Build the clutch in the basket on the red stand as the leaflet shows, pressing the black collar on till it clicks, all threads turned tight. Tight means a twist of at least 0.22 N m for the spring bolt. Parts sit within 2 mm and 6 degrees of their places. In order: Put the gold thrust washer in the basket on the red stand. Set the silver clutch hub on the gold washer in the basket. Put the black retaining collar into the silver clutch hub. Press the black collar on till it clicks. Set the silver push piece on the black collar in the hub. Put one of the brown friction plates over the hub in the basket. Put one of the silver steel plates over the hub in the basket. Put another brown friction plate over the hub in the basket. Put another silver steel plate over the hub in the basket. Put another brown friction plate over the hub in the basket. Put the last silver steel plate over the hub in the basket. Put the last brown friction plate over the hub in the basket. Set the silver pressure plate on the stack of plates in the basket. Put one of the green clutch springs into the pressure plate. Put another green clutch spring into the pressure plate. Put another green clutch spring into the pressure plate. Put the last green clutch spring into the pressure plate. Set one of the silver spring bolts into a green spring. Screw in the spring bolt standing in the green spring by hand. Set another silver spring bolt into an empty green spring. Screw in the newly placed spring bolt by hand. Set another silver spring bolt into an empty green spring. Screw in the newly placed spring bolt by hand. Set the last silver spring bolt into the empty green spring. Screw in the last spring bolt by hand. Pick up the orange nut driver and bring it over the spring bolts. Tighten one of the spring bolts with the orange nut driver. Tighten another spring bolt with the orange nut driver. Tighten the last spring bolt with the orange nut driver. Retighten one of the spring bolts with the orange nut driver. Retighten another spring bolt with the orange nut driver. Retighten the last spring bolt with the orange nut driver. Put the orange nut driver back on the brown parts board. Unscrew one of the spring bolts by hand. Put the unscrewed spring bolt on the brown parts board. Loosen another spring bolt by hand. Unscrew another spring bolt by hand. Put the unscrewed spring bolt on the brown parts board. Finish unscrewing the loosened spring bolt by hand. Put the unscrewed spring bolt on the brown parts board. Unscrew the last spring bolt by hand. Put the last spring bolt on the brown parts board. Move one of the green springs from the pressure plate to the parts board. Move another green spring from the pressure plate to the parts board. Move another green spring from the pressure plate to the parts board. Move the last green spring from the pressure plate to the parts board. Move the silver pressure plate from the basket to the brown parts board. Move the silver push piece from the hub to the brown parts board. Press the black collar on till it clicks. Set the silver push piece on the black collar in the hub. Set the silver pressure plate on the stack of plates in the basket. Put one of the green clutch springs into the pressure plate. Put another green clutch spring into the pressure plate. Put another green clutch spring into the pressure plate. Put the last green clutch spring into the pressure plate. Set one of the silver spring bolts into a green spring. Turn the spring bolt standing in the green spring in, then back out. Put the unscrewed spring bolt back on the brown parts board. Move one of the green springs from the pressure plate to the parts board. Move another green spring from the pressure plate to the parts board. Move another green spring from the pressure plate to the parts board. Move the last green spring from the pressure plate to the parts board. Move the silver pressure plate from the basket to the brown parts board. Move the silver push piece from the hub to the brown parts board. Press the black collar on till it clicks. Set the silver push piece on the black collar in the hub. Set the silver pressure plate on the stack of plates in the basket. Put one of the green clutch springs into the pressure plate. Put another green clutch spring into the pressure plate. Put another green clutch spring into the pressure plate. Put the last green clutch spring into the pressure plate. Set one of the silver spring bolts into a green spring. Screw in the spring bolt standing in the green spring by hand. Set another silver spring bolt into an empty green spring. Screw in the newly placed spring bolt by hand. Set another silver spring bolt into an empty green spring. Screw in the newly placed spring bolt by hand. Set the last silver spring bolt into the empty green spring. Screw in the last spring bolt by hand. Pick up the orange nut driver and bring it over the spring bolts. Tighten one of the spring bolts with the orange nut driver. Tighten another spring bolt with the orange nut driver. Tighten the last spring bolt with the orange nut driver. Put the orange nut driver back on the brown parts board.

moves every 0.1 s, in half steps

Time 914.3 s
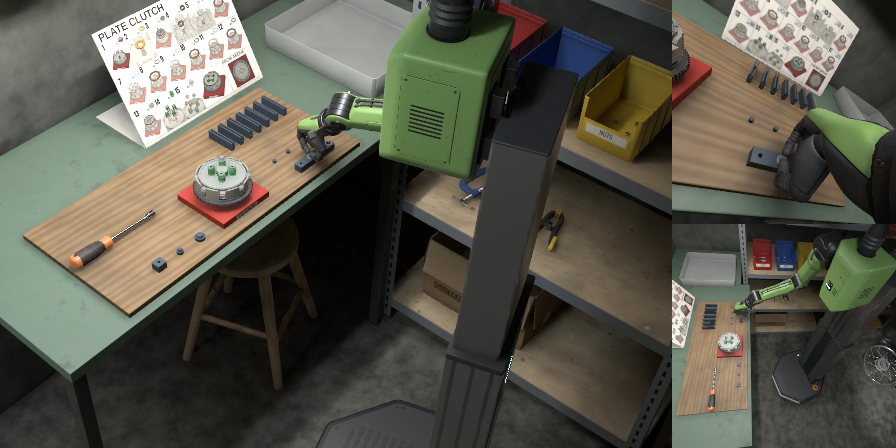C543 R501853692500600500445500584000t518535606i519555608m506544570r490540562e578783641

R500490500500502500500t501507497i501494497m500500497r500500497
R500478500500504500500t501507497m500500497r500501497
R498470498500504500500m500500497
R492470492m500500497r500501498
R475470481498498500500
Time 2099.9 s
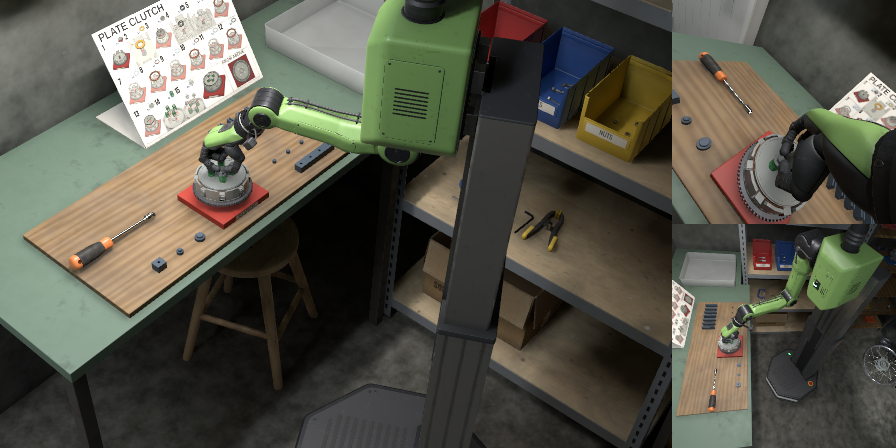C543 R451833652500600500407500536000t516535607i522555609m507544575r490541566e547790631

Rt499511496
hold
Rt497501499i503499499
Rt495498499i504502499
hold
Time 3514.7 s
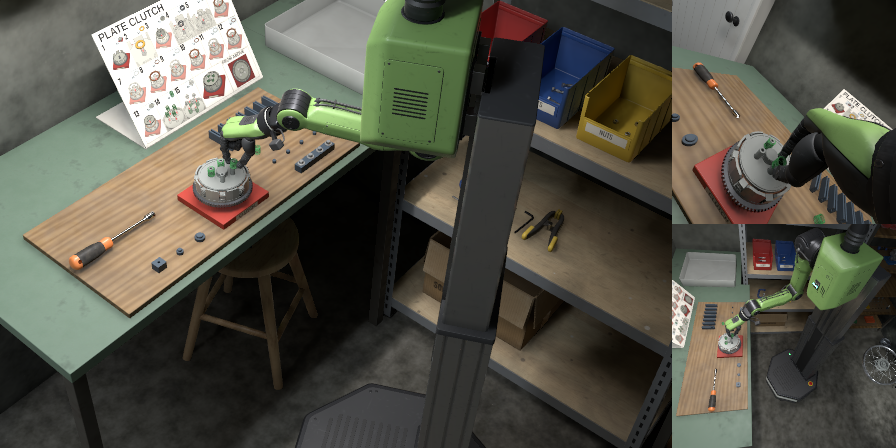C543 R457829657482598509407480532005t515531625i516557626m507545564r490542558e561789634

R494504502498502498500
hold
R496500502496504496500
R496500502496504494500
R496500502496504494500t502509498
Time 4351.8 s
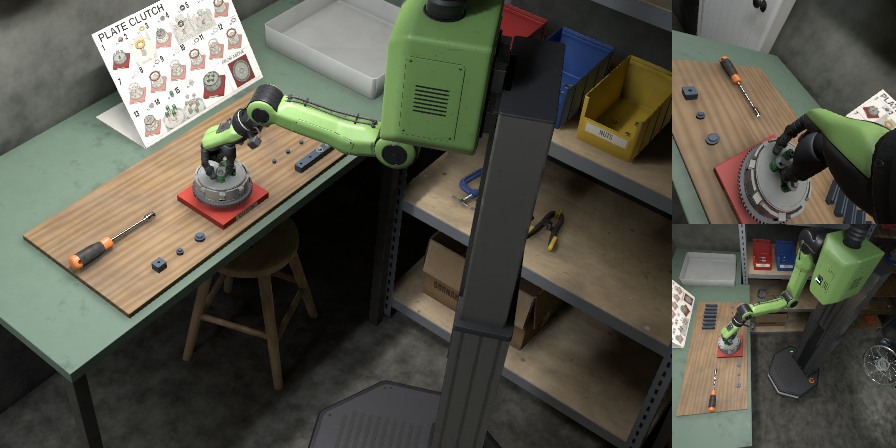C543 R451831650501600504403500522003t502534625i529560626m507545576r490541568e545790629

Rt504507500i496493499
Rt506505500i496495499
Rt505503500i497497499
Rt505502500
Rt506502500i496498499
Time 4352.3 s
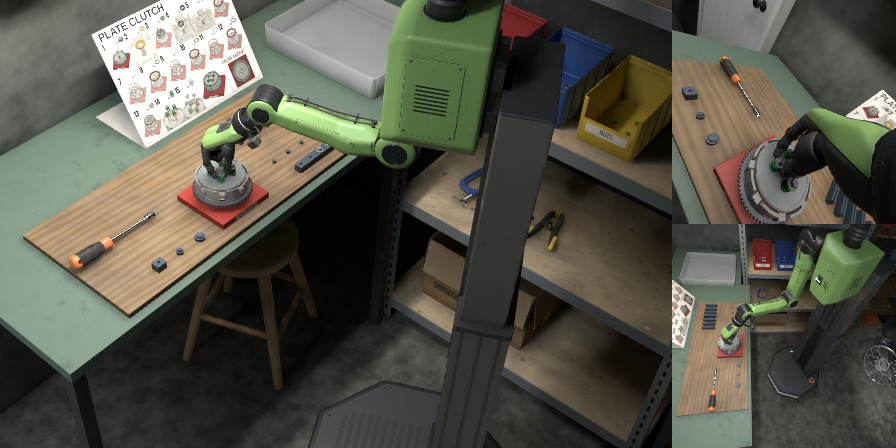C543 R451831650501600504403500522000t504538625i525557626m507545576r490541568e545790629

Rt507501499i495498499
Rt509502499i495498499
Rt509503499i495497499
Rt509504499i495496498
Rt508505498
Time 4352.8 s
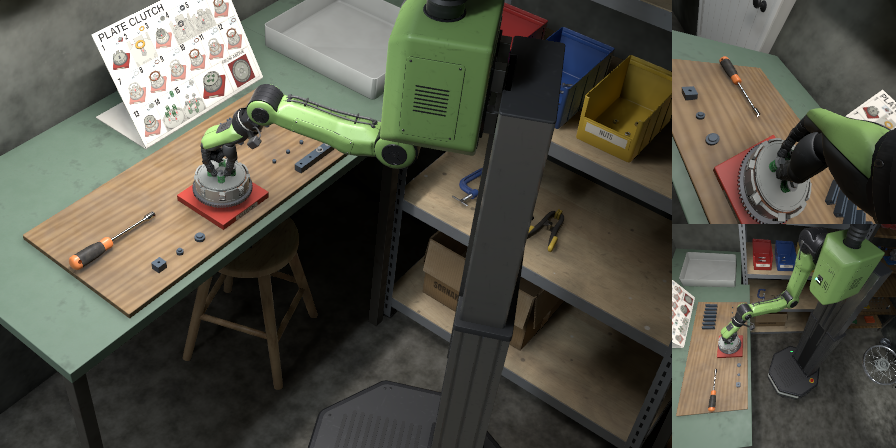C543 R451831651501600504403500522004t511533625i518561626m507545576r490541568e545790629

Rt505500500i498500500
Rt503498500i499503500
Rt502495500i499505500
Rt500496500i501504500
Rt494498500i506501500
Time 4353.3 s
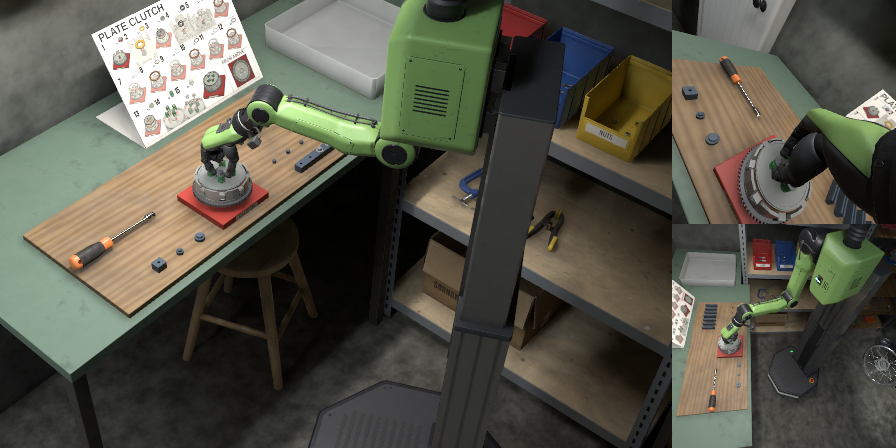C543 R451831651501600504403500522011t516529625i515566626m507545576r490541568e545790629

Rt488503500i511497500
R500500500t486507500i512494500
Rt491508499i508493499
Rt498507499i502493499
Rt503507500i497493499
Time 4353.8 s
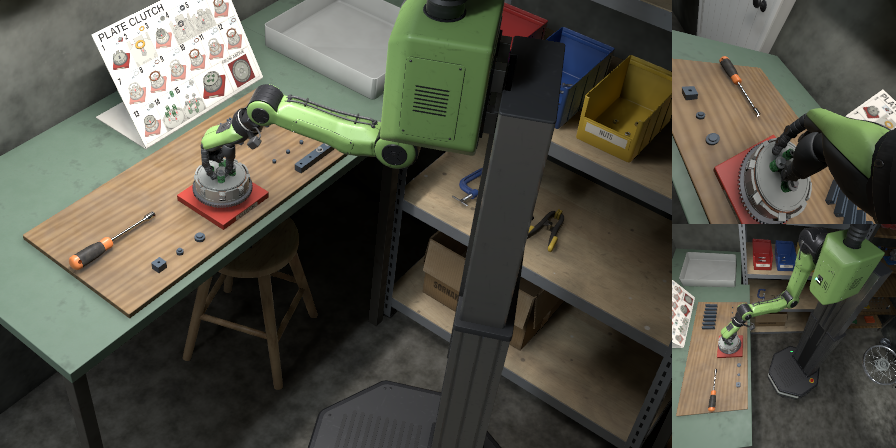C543 R451831650501600504403500522001t502536625i529558626m507545576r490541568e545790629

Rt505507500i495494499
Rt505504500
Rt505503500i497497499
Rt506502500i497498499
Rt507502499i496498498
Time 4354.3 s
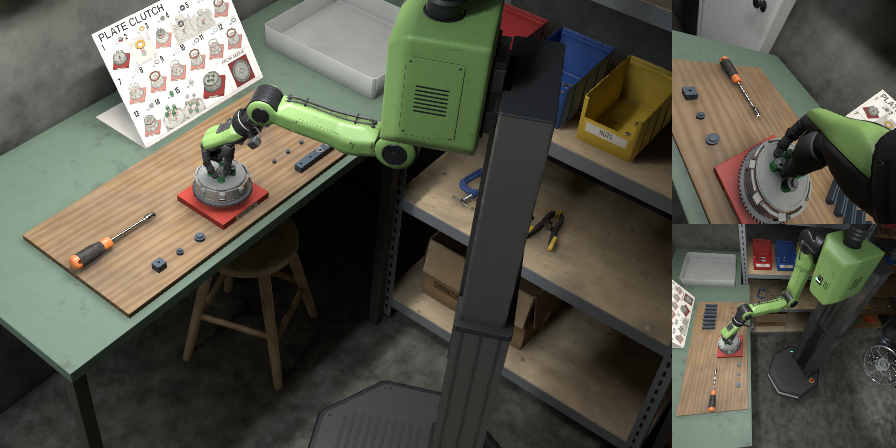C543 R451831650501600504403500522000t504537625i525557626m507545576r490541568e545790629

Rt508502499i495498499
Rt509502499i495497499
Rt509503499i495497499
Rt509504499i496496499
hold
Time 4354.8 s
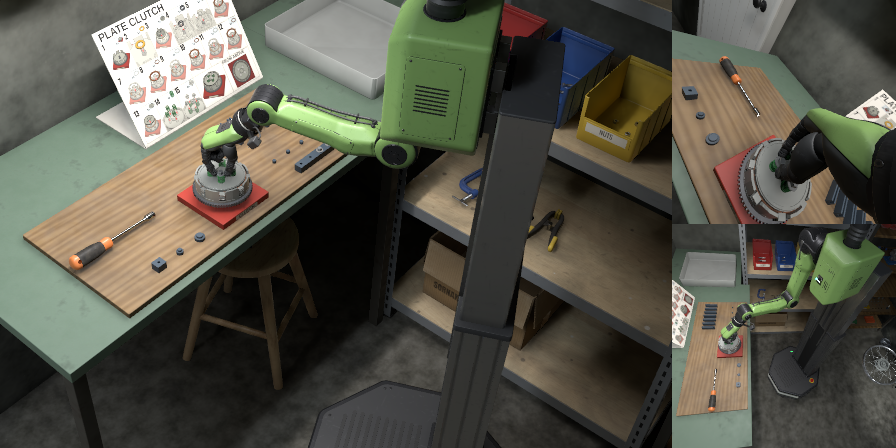C543 R451831651501600504403500522005t512533625i517561626m507545576r490541568e545790629

Rt503499500i498501500
Rt502496499i499504499
Rt501496499i499504499
Rt497497500i504503500
Rt490501500i509500500
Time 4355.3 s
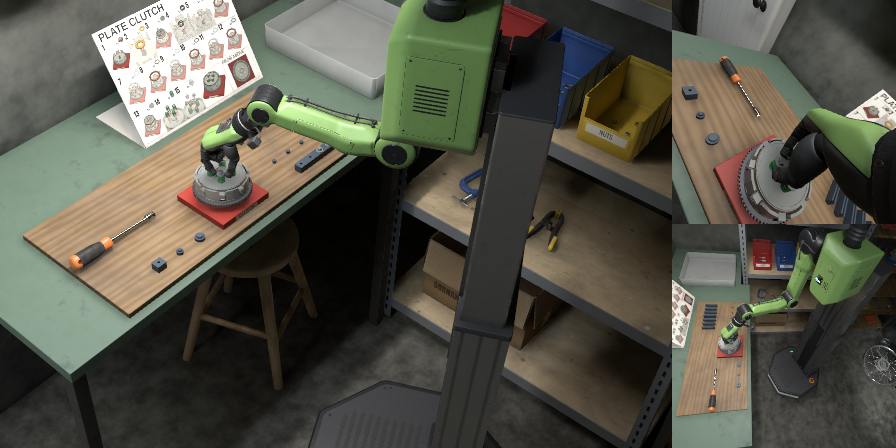C543 R451831651501600504403500522011t515529625i516565626m507545576r490541568e545790629

Rt486505500i512495500
Rt488507500i510494500
Rt495507500i504493500
Rt502508499i499493499
Rt505508499i496493498
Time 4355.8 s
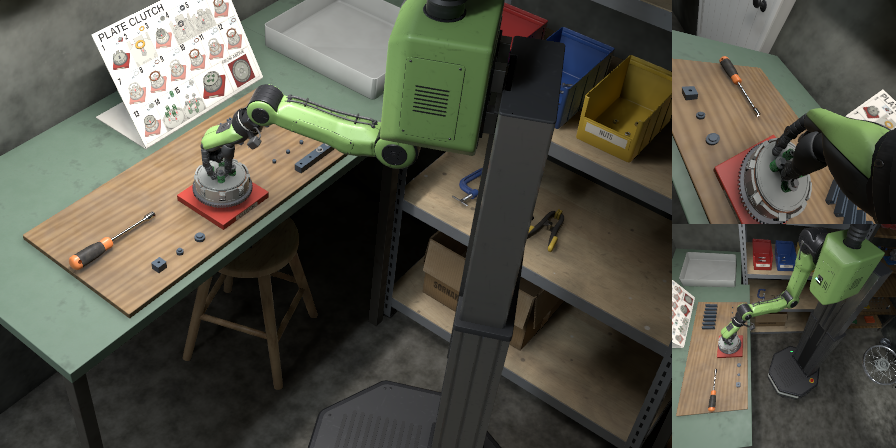C543 R451831650501600504403500522000t502537625i528557626m507545576r490541568e545790629

Rt506504500
Ri497497499
Rt506502500i497498499
Rt506502499i496498499
Rt507502499i495498499
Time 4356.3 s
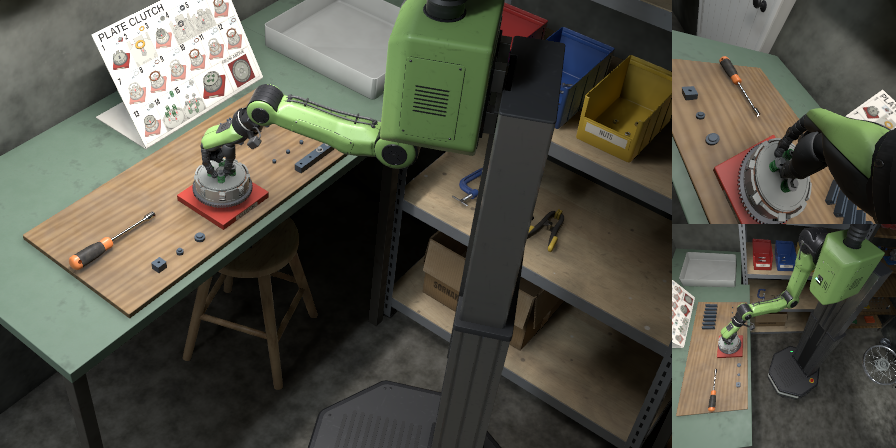C543 R451831651501600504403500522000t505537625i523559626m507545576r490541568e545790629

Rt509502499i495498499
Rt510502499i495497499
Ri495497499
Rt508503499
Rt505498500i498501500
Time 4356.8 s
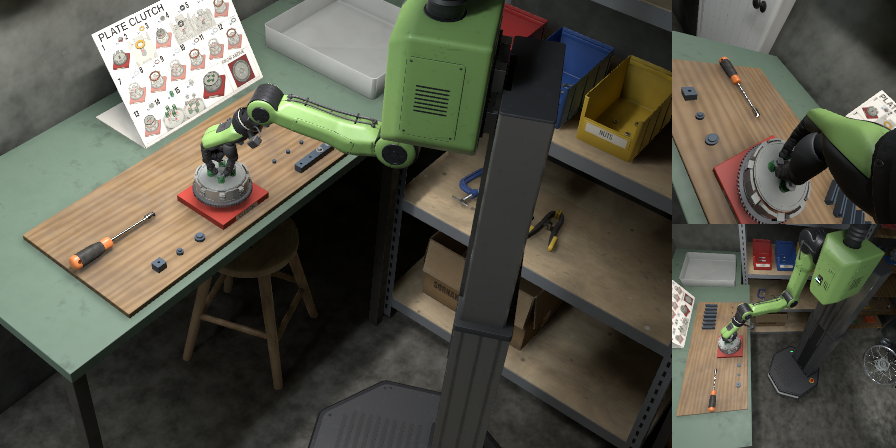C543 R451831651500600504403500522003t513534624i515560626m507545576r490541568e545790629

Rt504495500i499504500
Rt503494500i499506500
Rt499496500i502504500
Rt492499500i507501500
Rt487504500i512497500
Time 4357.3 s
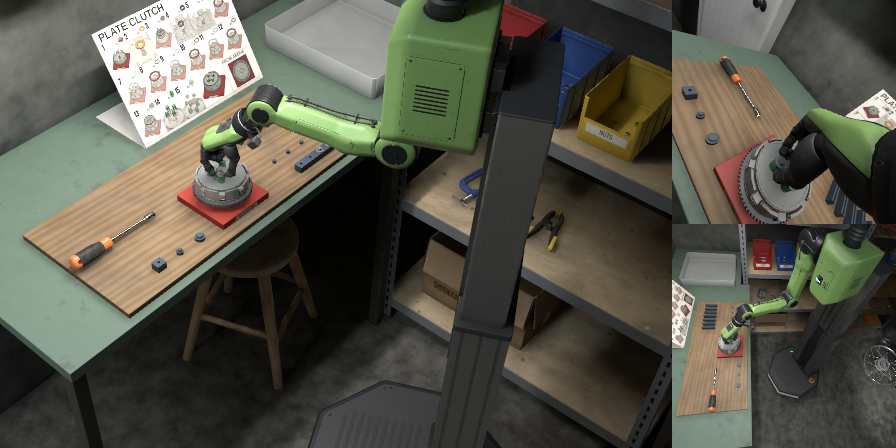C543 R451831651501600504403500522011t511528625i520565626m507545576r490541568e545790629

Rt487507500i512494500
Rt493508500i507493500
Rt499507500i500493499
Rt504507500i496493499
Rt505506500i495494499
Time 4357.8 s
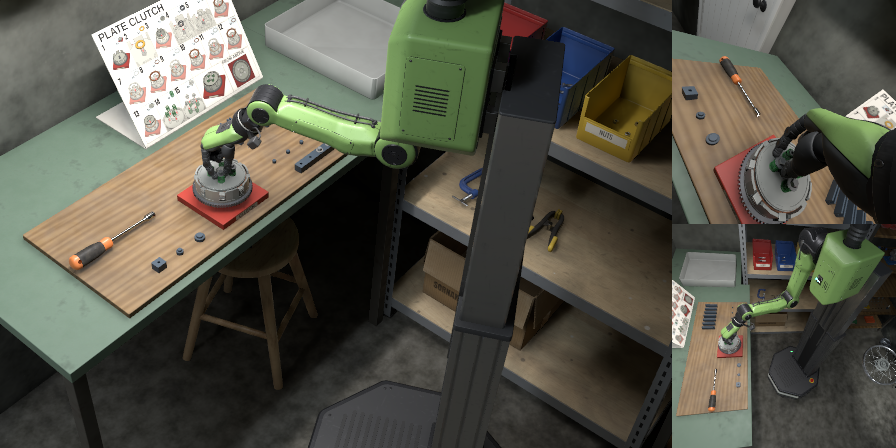C543 R451831651501600504403500522000t503538625i527556626m507545576r490541568e545790629

Rt505503500i497497499
Rt505503500
Rt506502500i498497499
Rt506502499i496498499
Rt507502499i495498499
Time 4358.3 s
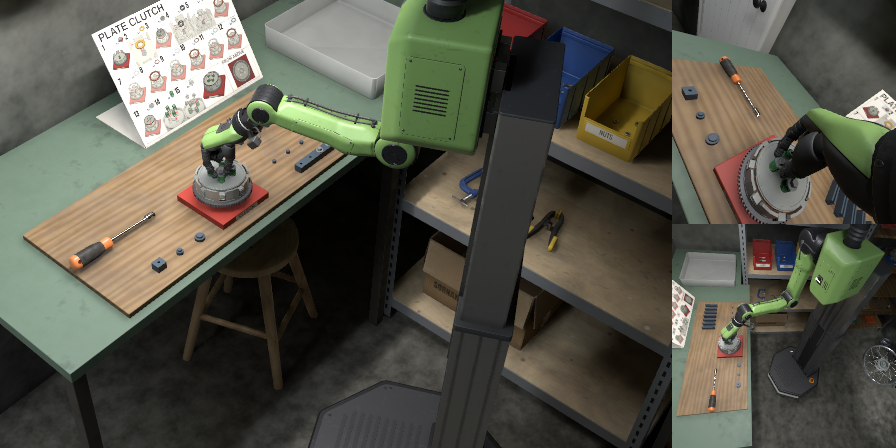C543 R451831651501600504403500522000t505537625i523559626m507545576r490541568e545790629

Rt508502499i495498498
Rt508502499i496497498
Rt508503499
Ri498496499
Rt504496500i499503500
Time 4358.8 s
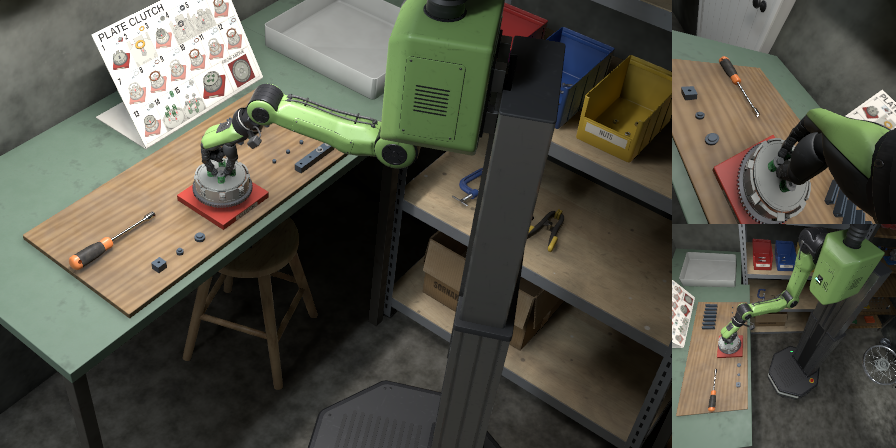C543 R451831651501600504403500522003t511535624i518561626m507545576r490541568e545790629

Rt502494500i500505500
Rt500494500i501505500
Rt496498500i505502500
Rt491502500i508498500
Rt490506500i510495500
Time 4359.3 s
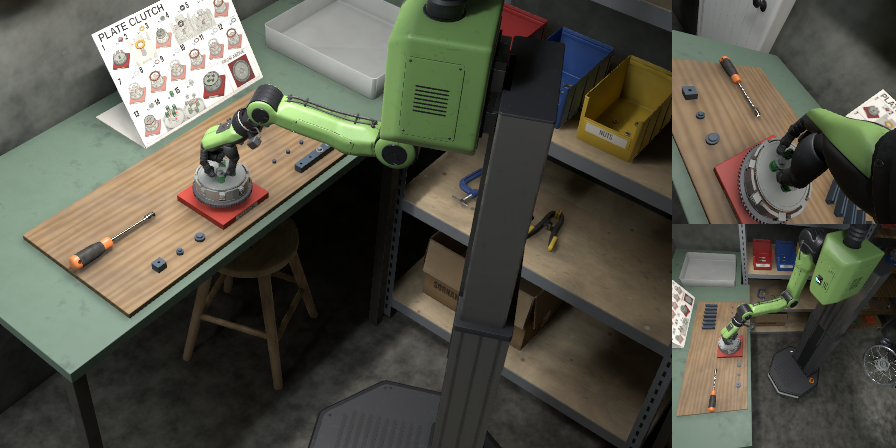C543 R451831651501600504403500522009t506530625i524564626m507545576r490541568e545790629

Rt493507500i507494500
Rt498507500i502494500
Rt502507500i497493499
Rt505507500i495493499
Rt505504500i496496499
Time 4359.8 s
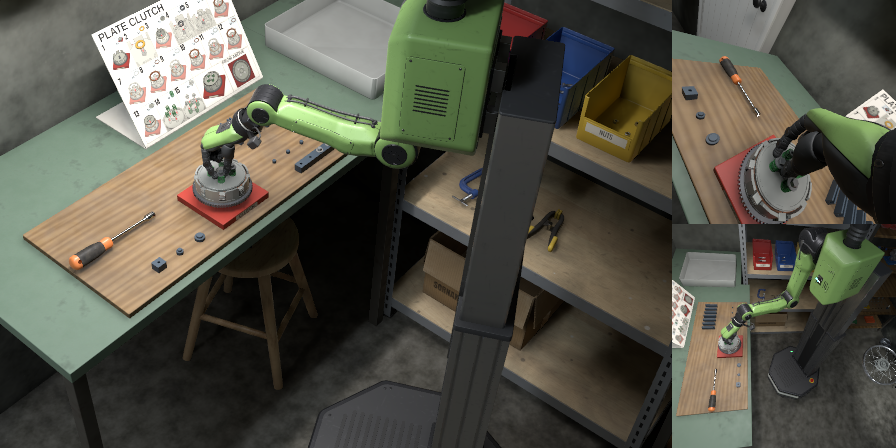C543 R451831651501600504403500522000t503538625i526557626m507545576r490541568e545790629

Rt505503500
hold
Rt505502500i498497499
hold
Rt505502500i498497499
Rt505503500i498497499
hold
Rt506503500i498497499
Rt501498500i500501500
Rt499496500i502503500
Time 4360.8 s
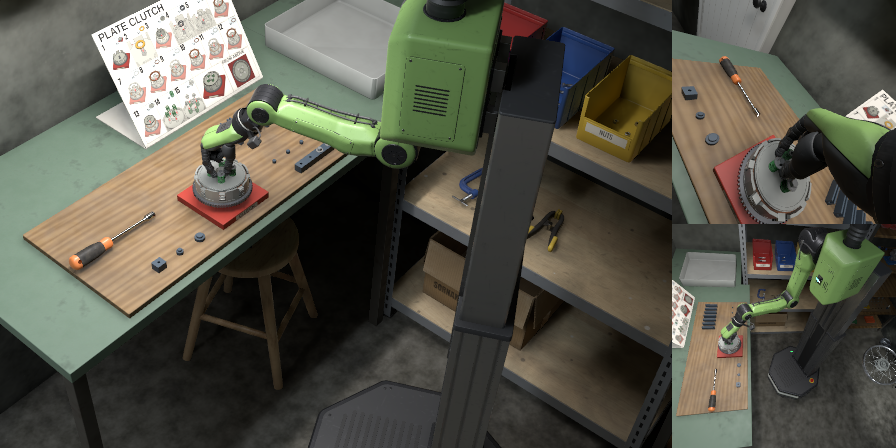C543 R451831651501600504403500522001t505536625i523560626m507545576r490541568e545790629

Rt498495500i503503500
Rt498497500i503502500
Rt497500500i503500500
Rt496503500i503498500
Ri503497500
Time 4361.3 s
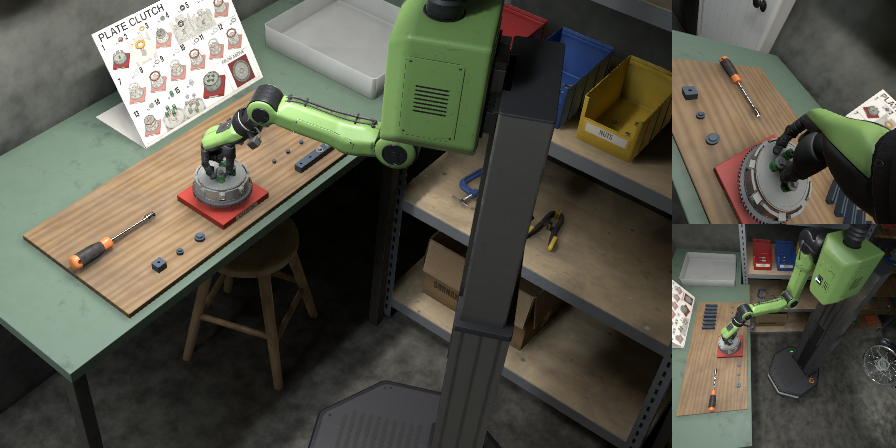C543 R451831650501600504403500523005t502533626i529561626m507545576r490541568e545790629

Rt499505499i501496499
Rt502506499i498495499
Rt504506500i495494499
Rt506504500
hold
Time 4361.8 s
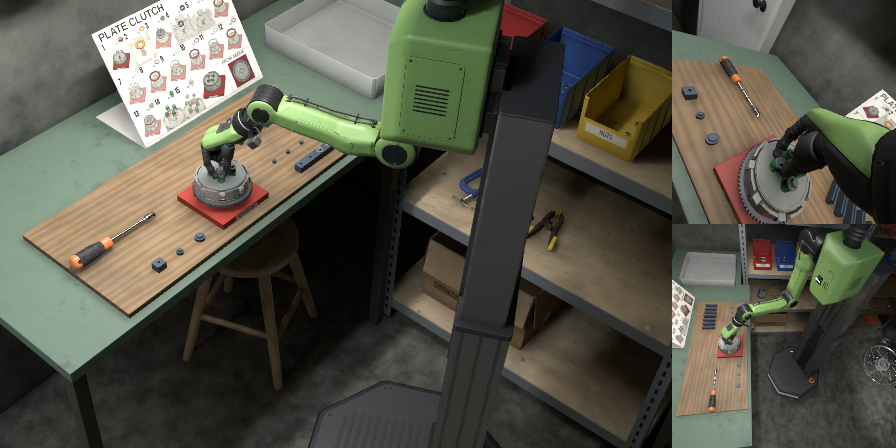C543 R451831651501600504403500522000t504538625i526557626m507545576r490541568e545790629

hold
Rt504503500
Ri498497499
hold
Rt505503500
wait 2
Rt504504499
Rt502502500i500498499
Rt499498500i502502499
Rt497496500i503503499
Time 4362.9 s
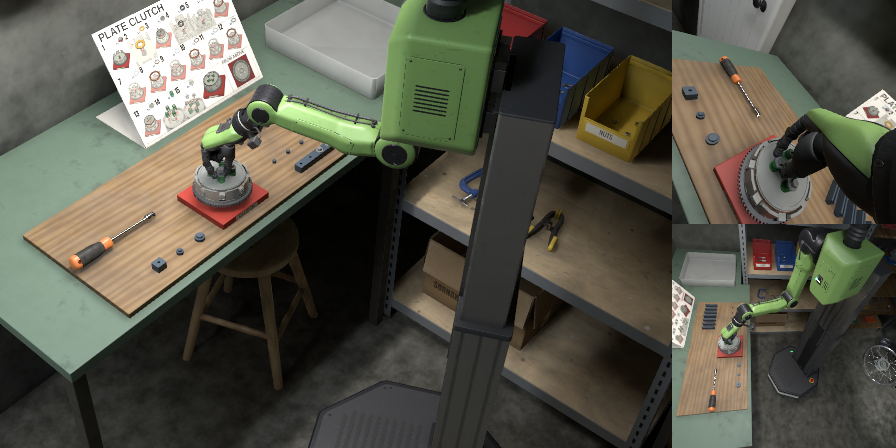C543 R451831651501600504403500522000t503537625i526558626m507545576r490541568e545790629

Rt499495500i501505500
Rt504494500i497506500
Rt509494500i491506500
Rt511495500i490504500
Rt499501500i501499500
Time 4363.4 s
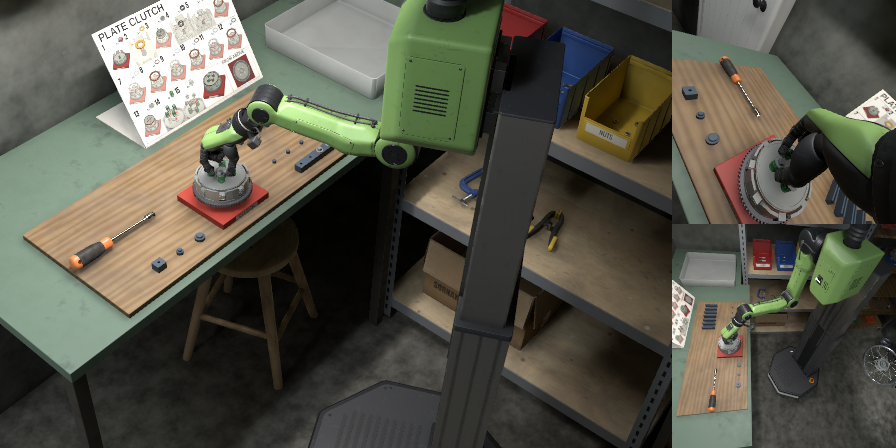C543 R451831651501600504403500522011t512529625i518566626m507545576r490541568e545790629

Rt502499500i498500500m500499499r500500499
Rt504498499i497500500m499499498r500499498
Rt506500499i494502499
Rt503508500i497496500
Rt501505500
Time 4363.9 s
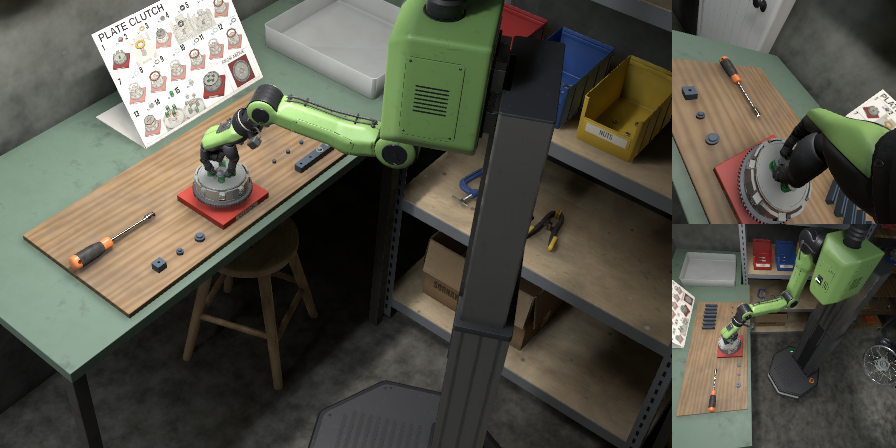C543 R451831651501600504403500522007t515532625i516564626m506543574r490540566e545790629

Rt500505500
Rt500500499i500494500
Rt500506498i500495498r500500499
Rt501507498m500500497r500500497
hold
Rm500500497r500500497
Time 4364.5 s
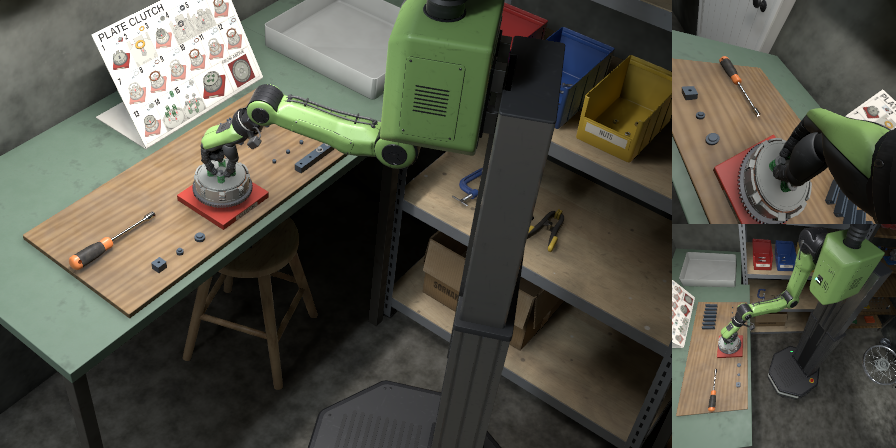C543 R451831651501600504403500522005t515533624i515562625m506544572r490540564e545790629

Rt500506499m500500497r500501497
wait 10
Rt500504499m500500501r500500501
Rt500497500i500503500m500500502r500500502
Rt499495500i500505500m500500503r500500503
Rt496496500i504504500m500500503
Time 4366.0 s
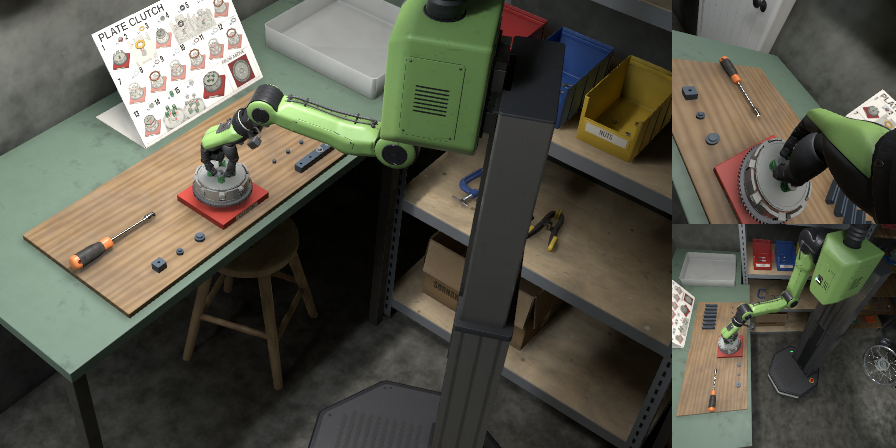C543 R451831651501600504403500522008t514531625i515564625m506544571r490541563e545790629

Rt491500500i509500500m500500503r500500502
Rt488505500i512496500r500500502
Rt489507500i510494500m500501502
Rt495507500i504494500r500500502
Rt502507499i499493499
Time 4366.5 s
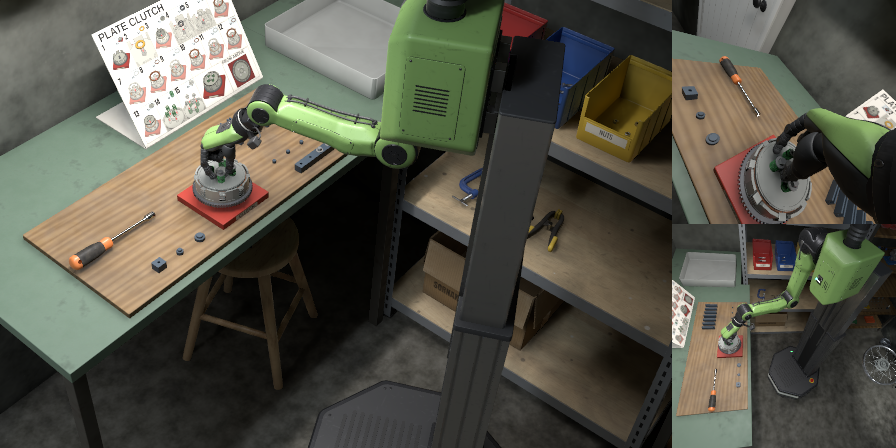C543 R451831650501600504403500522003t502534625i529560625m506545575r490541566e545790629

Rt505508499i496493499m500500501
Rt506505500i496495499r500500501
Rt505503500
Ri497497499m500500501
Rt505503499i498498499
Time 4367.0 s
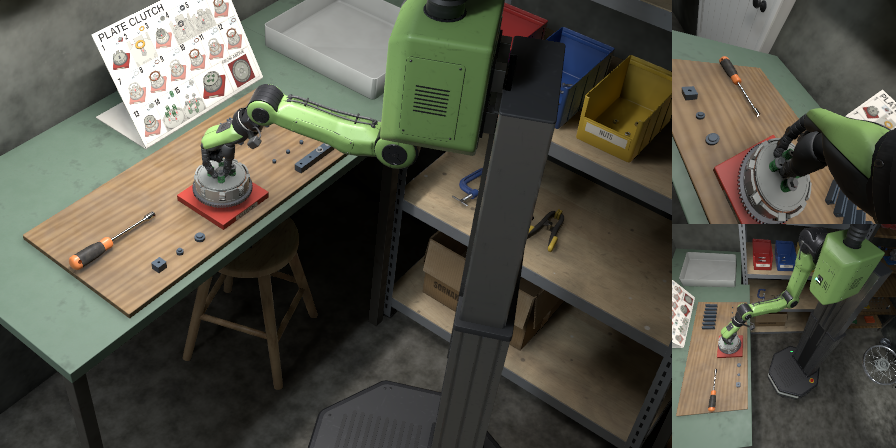C543 R451831651501600504403500522000t504538625i525557625m506544576r490541567e545790629

Ri497498499
Rt506502500i497498499
Rt507502500i497498499
Ri497498499
hold
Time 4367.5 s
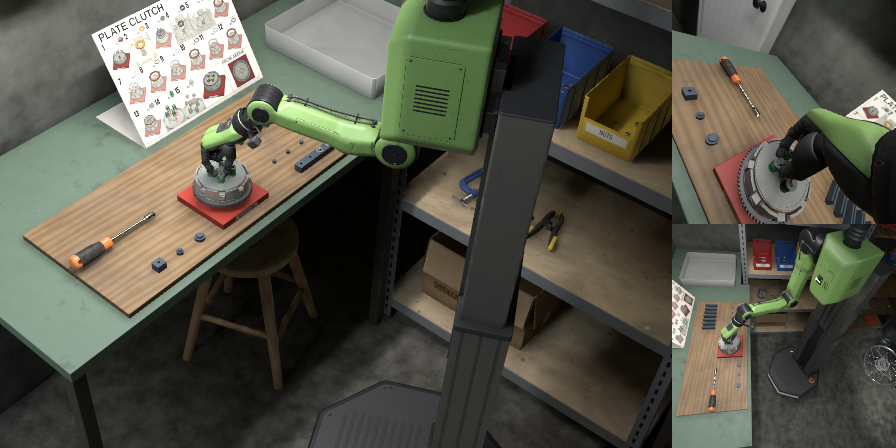C543 R451831651501600504403500522000t507536625i521559625m506544576r490541567e545790629

Rt502498500i499502500
Rt501496500i501504500
Rt500494500i502505500r500500501
Rt499496500i503503500
Rt496499500i504500500
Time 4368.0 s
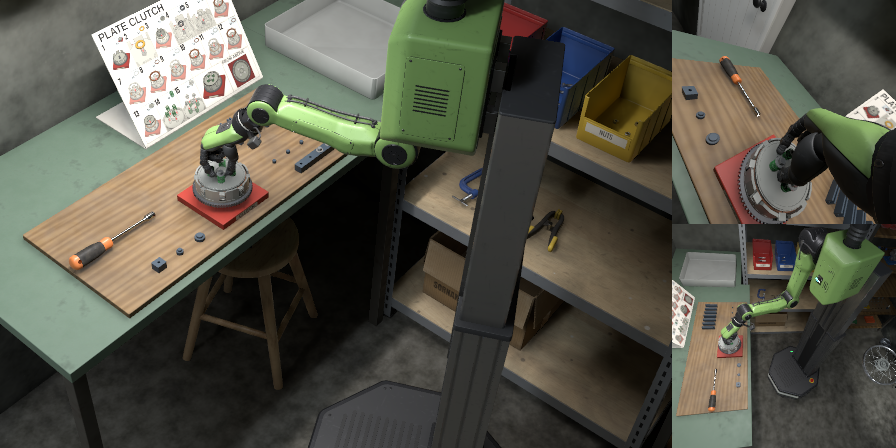C543 R451831651501600504403500522008t507531625i523564625m506544576r490541568e545790629

Rt494503500i505497500
Rt494505500i505496500
Rt497506500i503496500
Rt501506499i500495499
Rt504507499i497494499
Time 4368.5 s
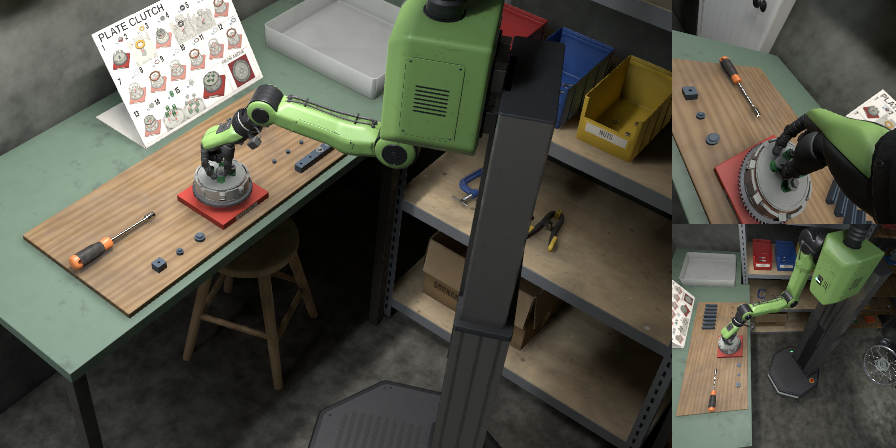C543 R451831650501600504403500523000t502538625i528558625m506545576r490541568e545790629

Rt505506500i495494499
Rt505503500
Ri498497499
hold
Rt505503500i499497499
Ri498498499
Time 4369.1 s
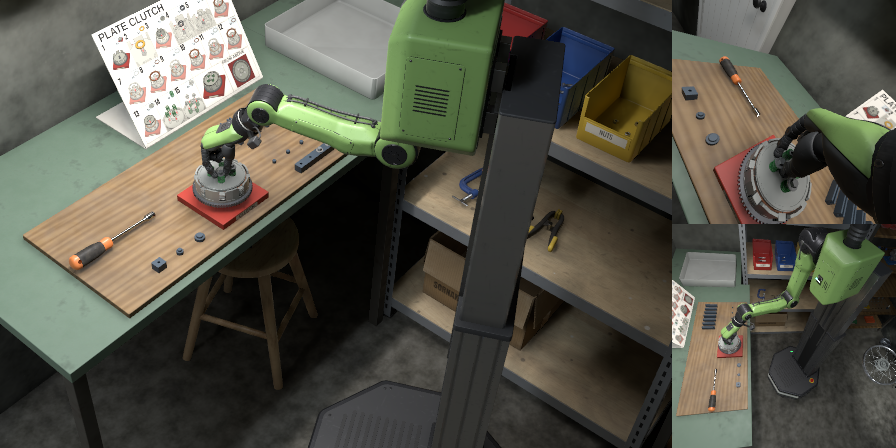C543 R451831651501600504403500522000t504538625i525557625m506545576r490541568e545790629

hold
hold
Rt505503499i498497499
hold
Rt500498500i501502500
Rt498496500i504504500
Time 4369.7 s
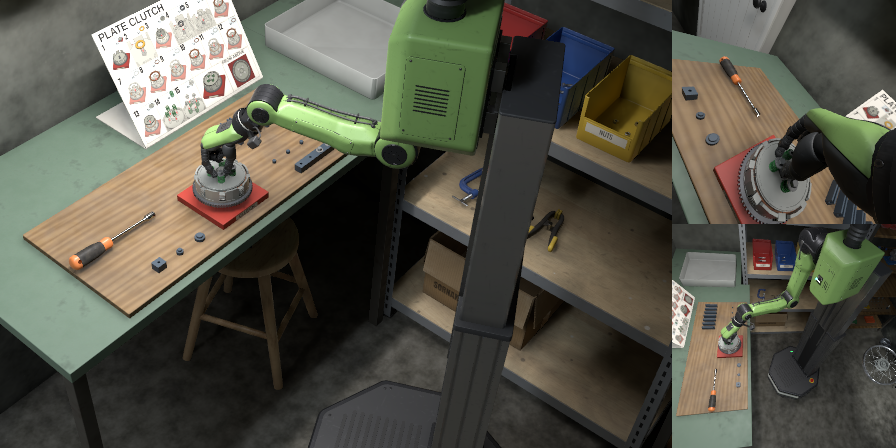C543 R451831651501600504403500522001t504536625i524559625m506545576r490541568e545790629

hold
Rt498498500i503502500
Rt497501500i502499500
Rt497502500i502498500
Rt498503500i501497500
